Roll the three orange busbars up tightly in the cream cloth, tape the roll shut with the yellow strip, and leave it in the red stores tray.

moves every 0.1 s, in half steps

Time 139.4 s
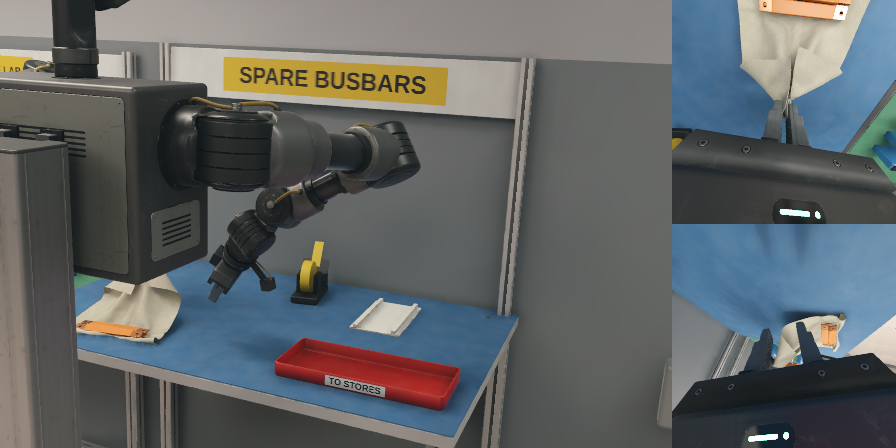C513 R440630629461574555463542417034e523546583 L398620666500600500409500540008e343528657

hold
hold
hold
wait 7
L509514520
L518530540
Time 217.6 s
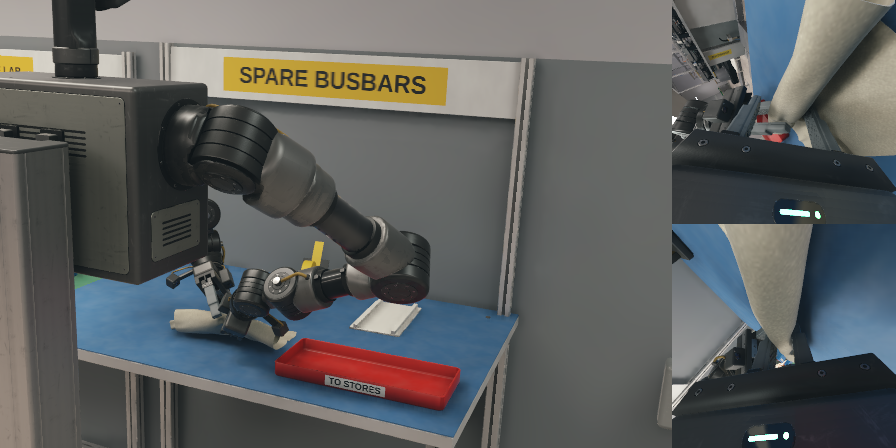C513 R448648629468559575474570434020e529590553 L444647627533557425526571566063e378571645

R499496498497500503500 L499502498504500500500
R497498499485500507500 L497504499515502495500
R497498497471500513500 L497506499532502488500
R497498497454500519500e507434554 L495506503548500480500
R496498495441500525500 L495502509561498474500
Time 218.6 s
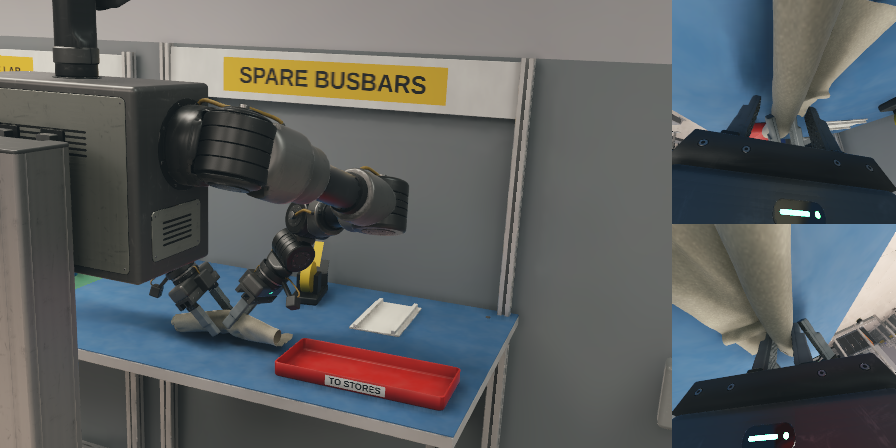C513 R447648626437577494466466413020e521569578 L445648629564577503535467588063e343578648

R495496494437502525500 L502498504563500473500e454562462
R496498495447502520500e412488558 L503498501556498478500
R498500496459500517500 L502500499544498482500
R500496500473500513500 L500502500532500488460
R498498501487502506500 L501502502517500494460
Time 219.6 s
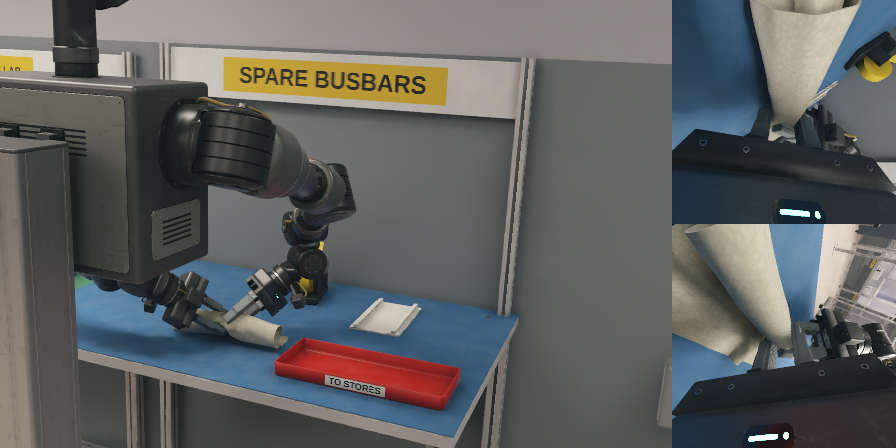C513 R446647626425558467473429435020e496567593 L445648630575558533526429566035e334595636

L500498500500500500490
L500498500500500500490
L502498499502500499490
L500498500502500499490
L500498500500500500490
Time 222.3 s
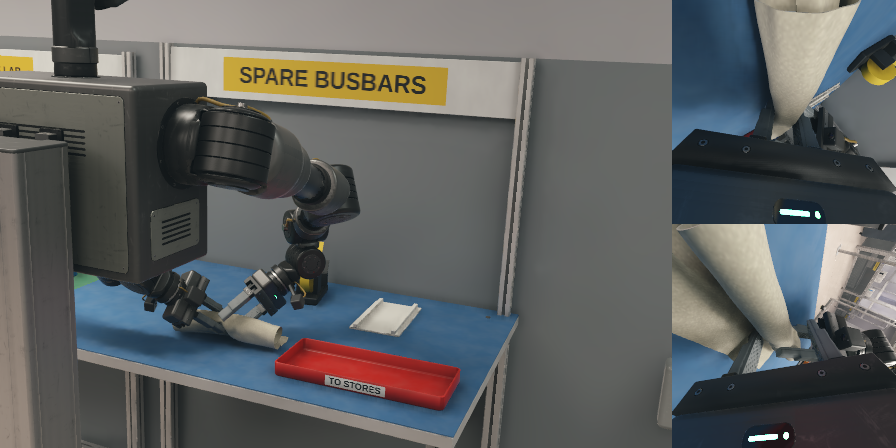C513 R446647625427561470473433430062e501568591 L446648630573562529527434570024e335592638

R508504498546500481500 L500500496456500518500e529440544
R511500504554500479500 L499500494447500522500
R507500506565500474500 L496500495435500526500
R503500507578500468500 L493498494424500531500e554444530
R500498509586500467500 L493496494417500534500e566454523
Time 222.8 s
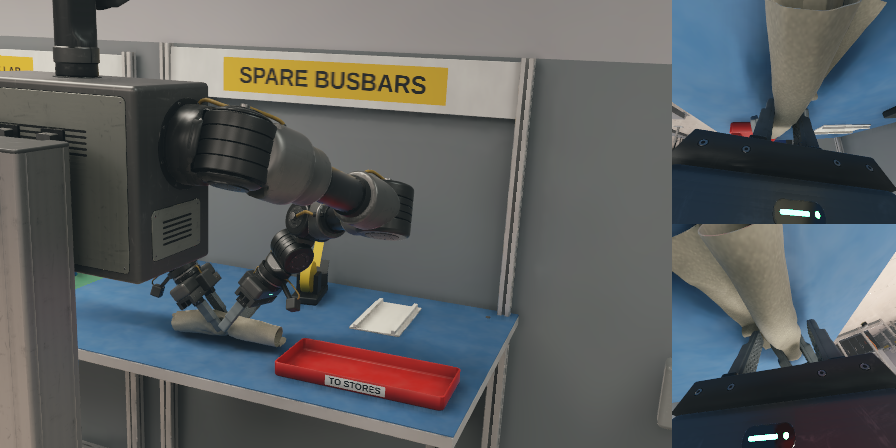C513 R448648626444582511464488407062e525571574 L445648628557581487537488592024e346577648

R499498507587500469500 L495494494415500535500e575472509
R501498506581500471500 L497494493420498532500e585486498
R501498506572502474500 L499494494429498528500e594490490
R499498503559502475500 L499494494442500522500
R498500501546500481500e492560449 L500494496456500518500
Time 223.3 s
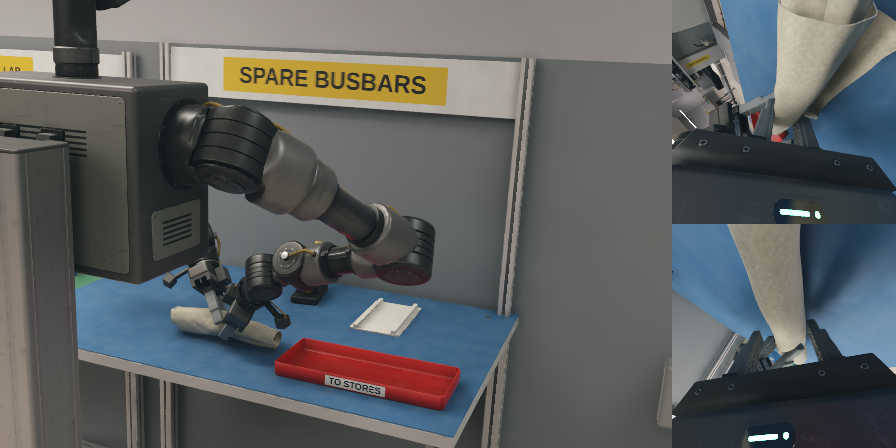C513 R448647629464566566470559425062e531585556 L444647627535565433530560574024e369572647

R498500501532500488460 L502494499472500511500
R500504500515500493460 L503496501488500503500
R499504498504500498460
R498500501502500499460
R498500501502500499460
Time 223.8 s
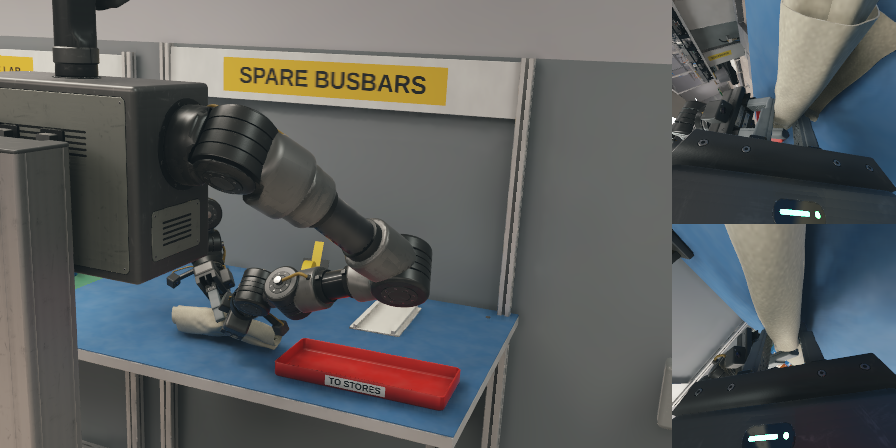C513 R448647629468559574474570434036e530591552 L444647627532558425526571566024e379571644

R500502500500500500490
R500500500500500500490
R500500500500500500490
R498500501500500500490
hold
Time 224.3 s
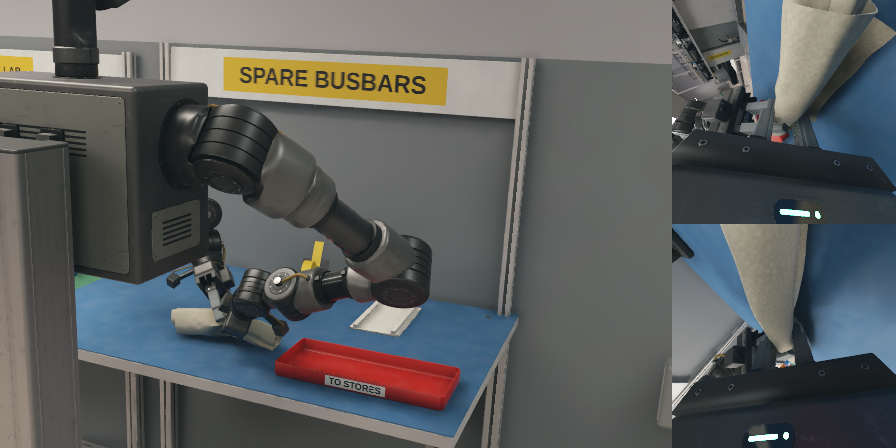C513 R448647628468558575474570434021e530591551 L444647627532558425526571566024e379571644

hold
L499498498
hold
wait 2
L499500498500500500538
hold
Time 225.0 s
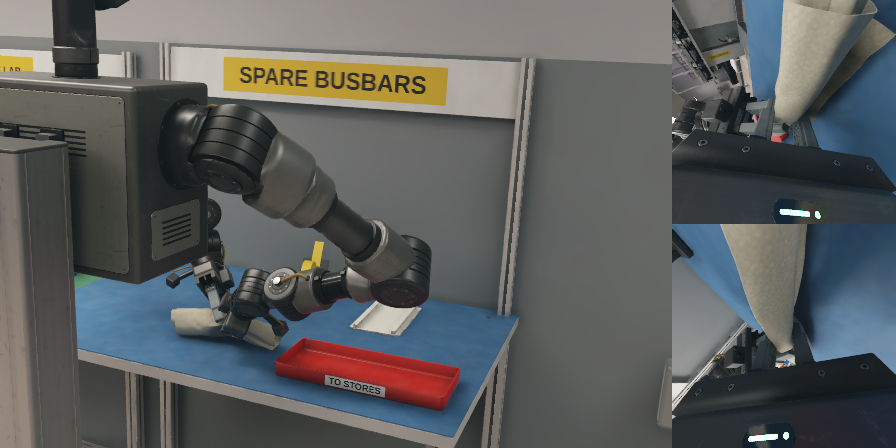C513 R447647628468558575474570434021e530591551 L444647627532558425526571566027e379571644

hold
hold
hold
hold
R499498498493500503500 L499502498507500497500
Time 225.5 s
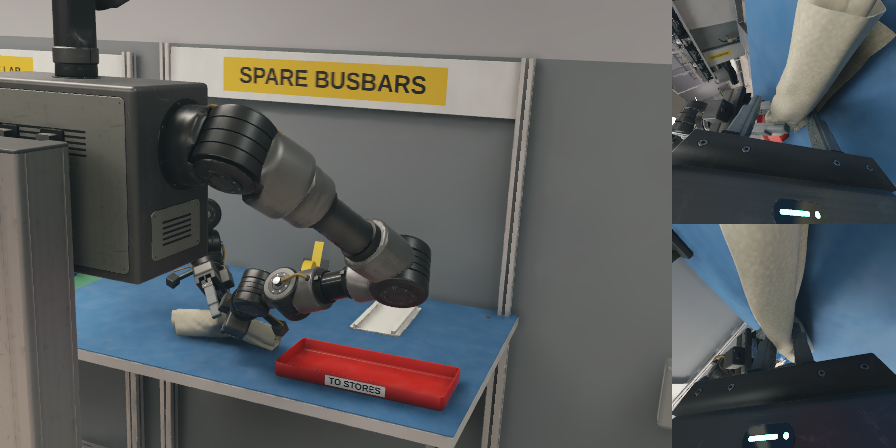C513 R447648629468559574474570433021e529591552 L444647627532558425526570566062e379571644

R497498497478500510500 L497504499521500493500
R495496498464500517500 L494506501537500485500e411506528
R497498497448500522500 L496504506555500477500
R497500495435500526500e494428569 L497502508567500473500
R500500491423502529500 L500500509578500468500
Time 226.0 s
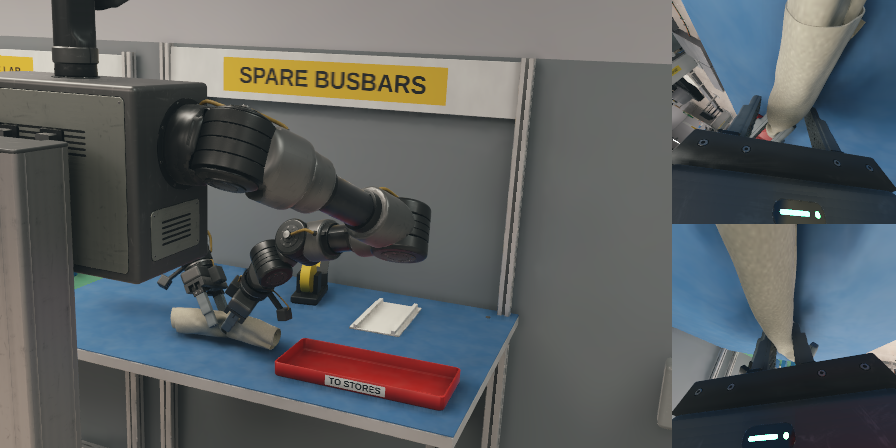C513 R447648628454579540466526410020e530577565 L444648628545579459536526590062e357573649

R499498489418502531500 L503498507583500466500
R500498491416502532500 L505498506585500465500
R497496495422502532500 L506498504581500465500
R495496494433502527500 L503498503570500470500
R495496494440502523500e417482565 L502498504562498476500e457564458
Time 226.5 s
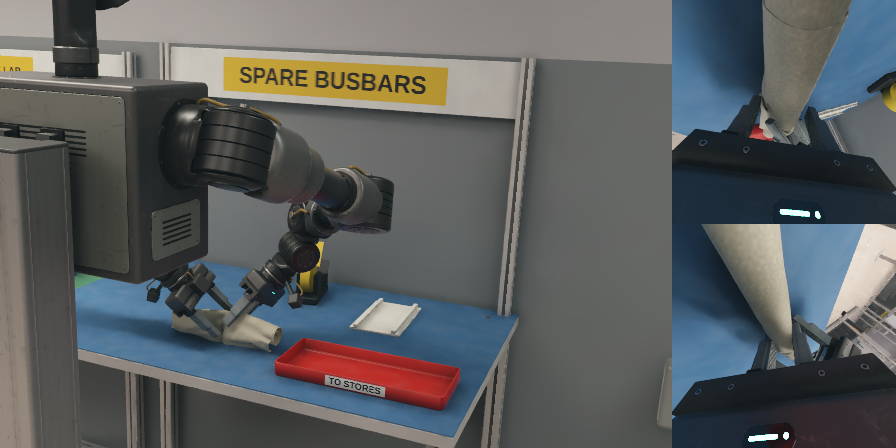C513 R447647626433573486468455417021e515570583 L445647629567573512533456583062e338584644

R497498497452502520500e415482559 L503498501551498481500
R501498497463500515500 L503500501541500483460
R502498499478500510500 L501502502526500490460
L499502503511498495460
L502502499504500498460
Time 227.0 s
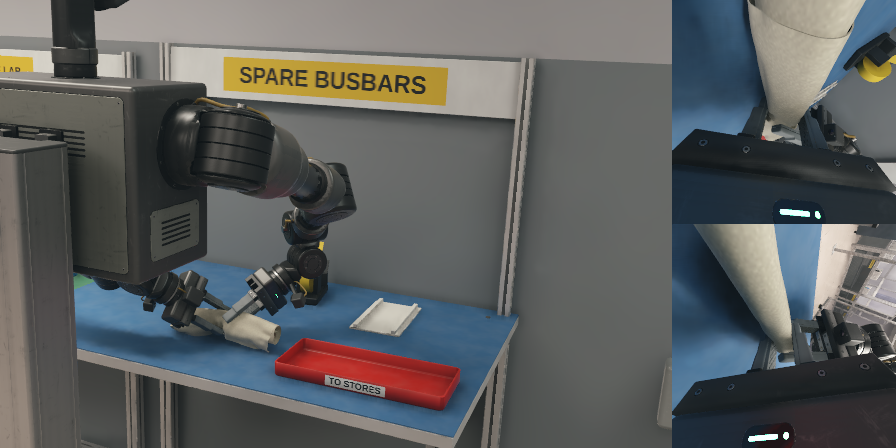C513 R446647626425558467474429435021e497567593 L445647630575558533526430566034e334595636

L504500498502500499490
L502500499500500500490
R497498499 L501500497500500500490
L500500500502500499490
L499500498502500499490
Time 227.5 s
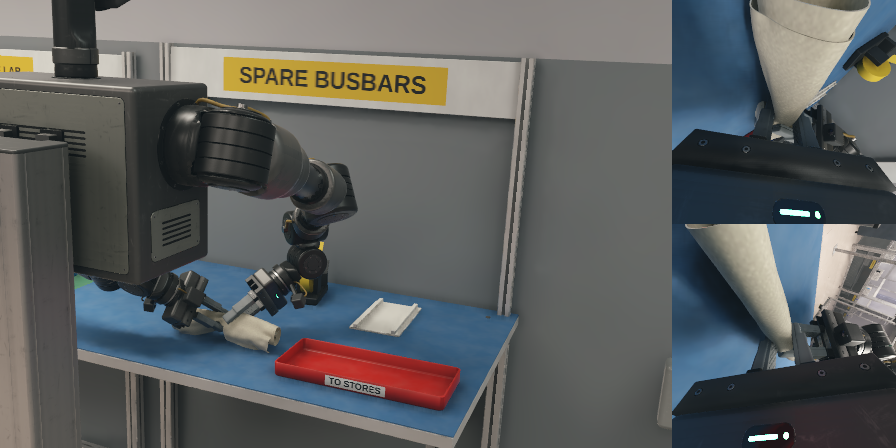C513 R446647626426558467474429434021e497567593 L445647630575558533525429566024e334595636

L501500497500500500490
L501500497500502500490
L502500499
hold
hold
R500500500500500500500
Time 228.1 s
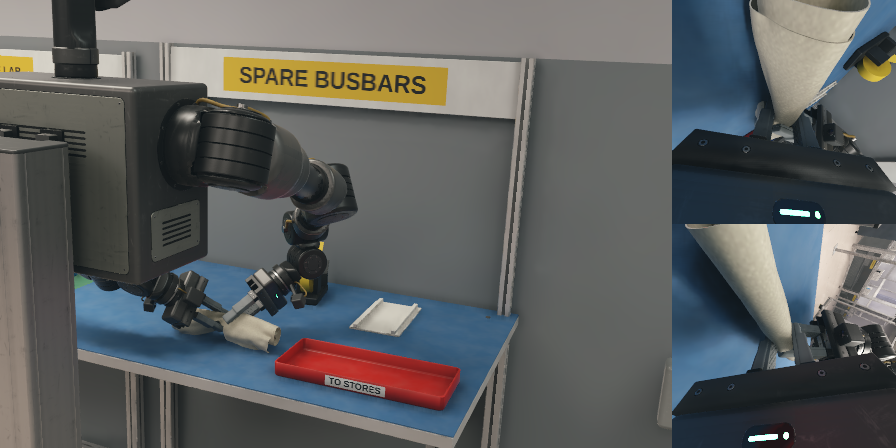C513 R446647626426558467474429434021e497567593 L445647630575558533526429566024e333595636

hold
hold
R499498498
R500500500
hold
hold
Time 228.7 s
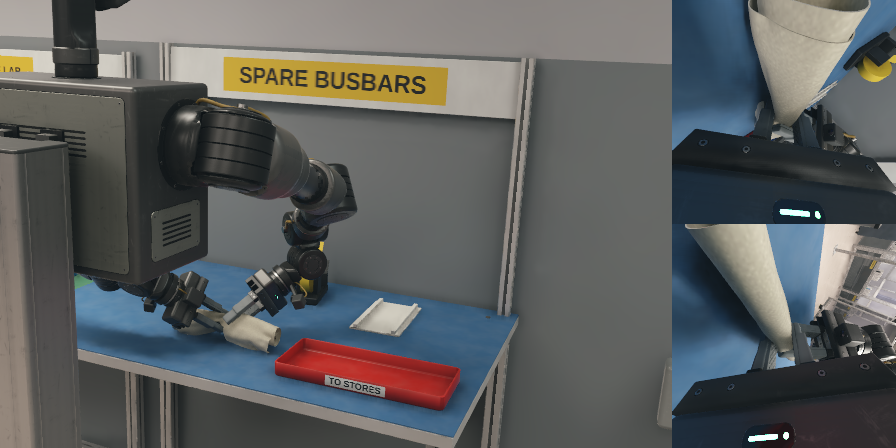C513 R446647626426558467474429434021e497567593 L445647630575558533526429566024e334595636

hold
R500498500500500500540
R500498500500500500540
R499498498500500500540
R499500498500500500526
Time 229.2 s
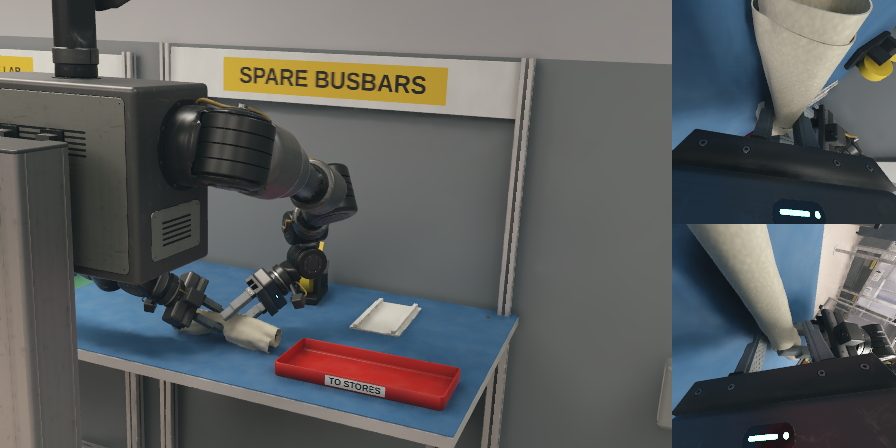C513 R446647626426558467474430434058e497567593 L445647630575558533526429566024e334595636

hold
hold
hold
R500504496509500496500 L501498497488500503500
R499506494524500489500 L500498496474500510500
R503504497539500484500 L501498497461500516500
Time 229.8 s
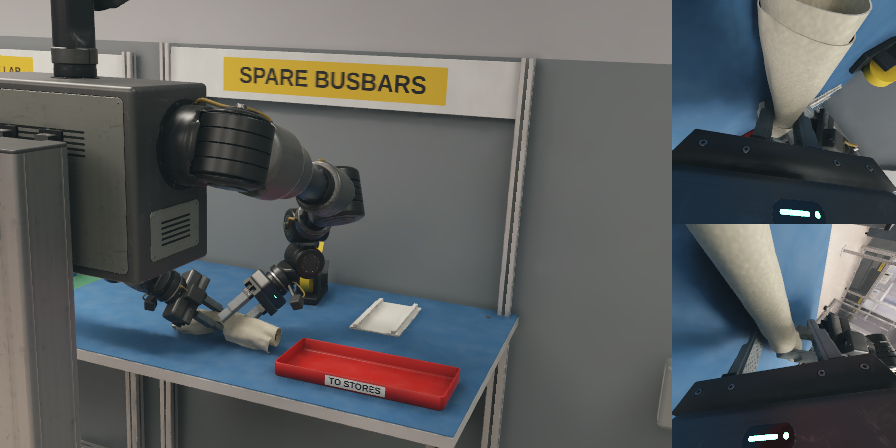C513 R446648625428564472471436429062e504568590 L445648629573563527528437572024e335592639

R505502502551500481500 L500500496449500519500
R504500505560500477500 L498500496440500523500e543436542
R503500507571500472500 L496500495430500530500
R502500508582500469500 L493498494421500534500
R502500508587500469500e551528434 L492498493415500535500
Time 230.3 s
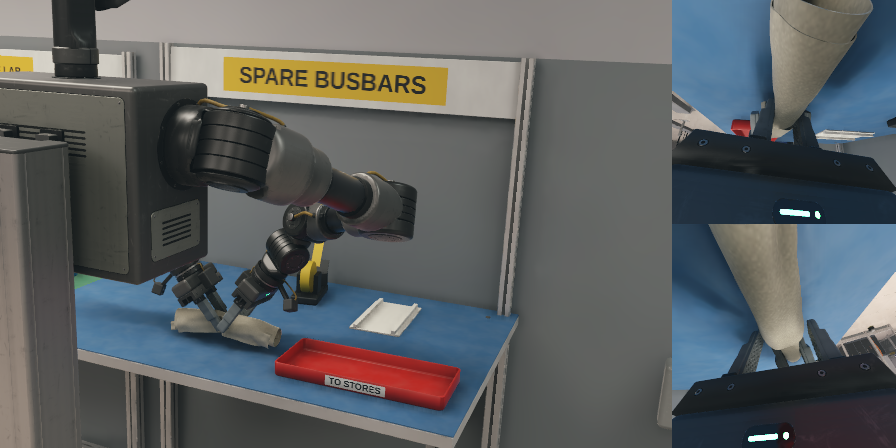C513 R447648627446582518464497407062e526571573 L445648628554582481537497593024e347577648

R501496506584500468500 L497494493417498534500
R498496505577500471500 L499494494424498531500
R497498503567500473500 L499494494433500527500e602480488
R499500503552502478500 L497494495447500520500
R501500502539502484460 L502492499465500514500
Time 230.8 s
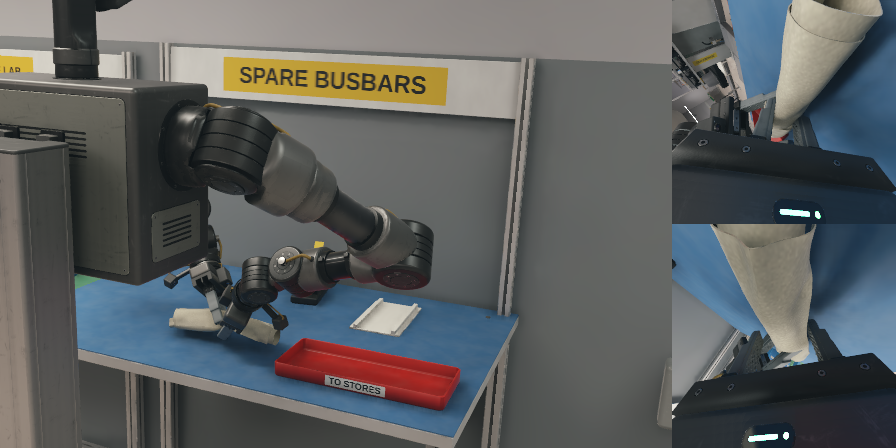C513 R447647629465564568471562427062e530587556 L444647627534563430528564571024e372572647

R500502500523500492460 L502496499481500507500
R497502499509500496460
R496502500502500499460 L497498499500500500500
R496502500500500500461
hold
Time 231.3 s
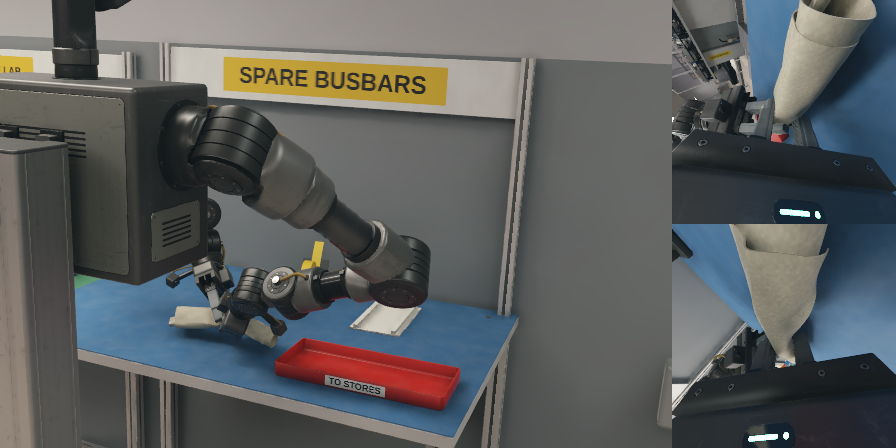C513 R447647629468559575474570434021e529591552 L444647627532558425526571566024e379571644

hold
hold
hold
hold
L500500500500500500538
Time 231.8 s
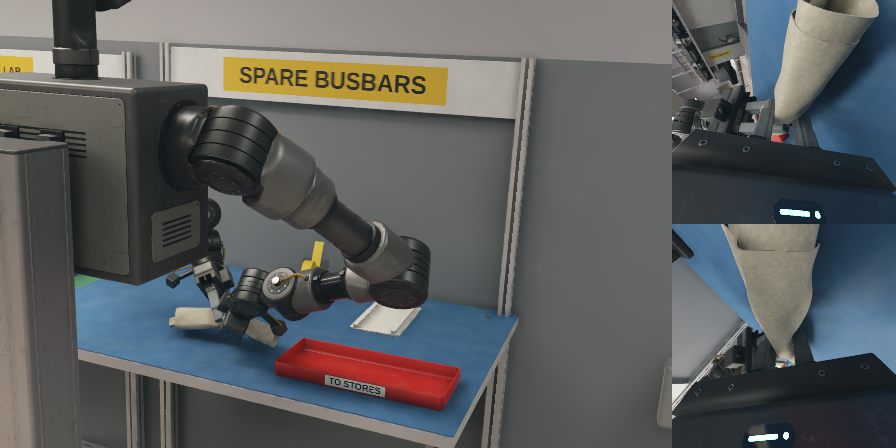C513 R447647629468558575474570434021e529592552 L444647627532558425526571566024e378571645

hold
R498500501
hold
hold
hold
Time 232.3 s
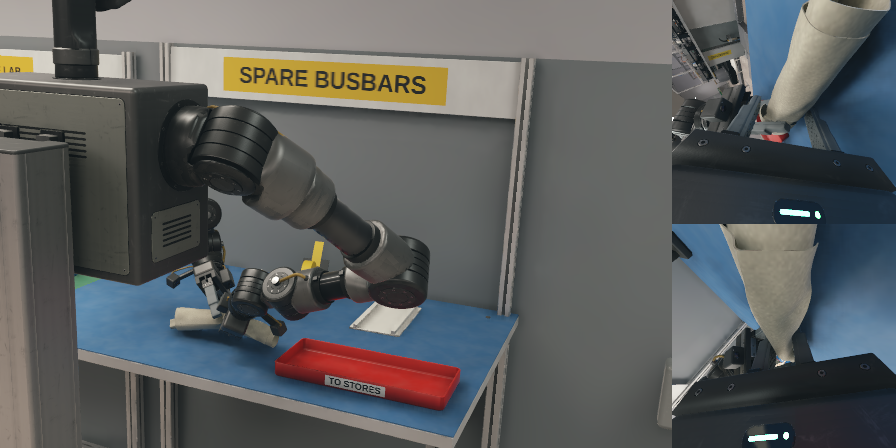C513 R447647629468559574474570434021e529592552 L444647627532558425526571566062e379571644

L497500499502500499500
R499498498495498503500 L498498501511500495500
R499498498485498507500e507472521 L495496504520500491500
R497498499475500512500 L489488514530500488500
R497500497466500513500 L484478523539500484500
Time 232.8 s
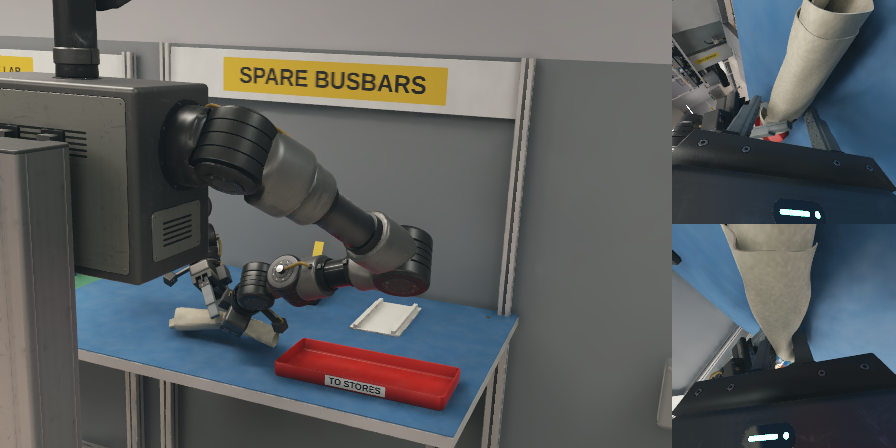C513 R447648629465565567471561426021e530586556 L443646628536566434529559575062e368572648

R498500496459500517500 L479464527543500483500
R499498494454502519500e497446550 L473452523543500483482
R497488488454502519500 L463434515533496491500
R493478481456502518500 L455424512520490500500
R492472477457502517500 L465422534514484502500
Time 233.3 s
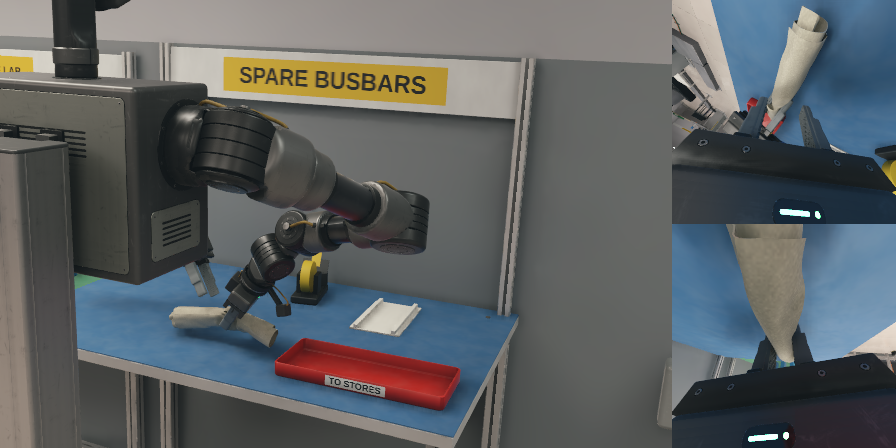C513 R446646627453580536464519409020e529573569 L435631634545580460531528591044e343564653

R491472480461500516500 L480424562517482503500e469442514
R496480491477502508500 L489430582517482503500e484438514
L494442591517482503500e492446510
R501498497501500502500 L494460597518482501500e493456508
L493474604518482501500e495468504
